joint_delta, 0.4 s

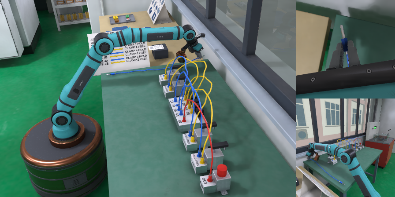R joints -32 33 63 9 59 154, 898 562 56, 29 34 -89, 81 -58 4, 11. Base. Camera 1271 -1344 1001, -32 77 -55, 94 34 -7

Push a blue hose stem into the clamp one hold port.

R515462481491564218489 B500500500
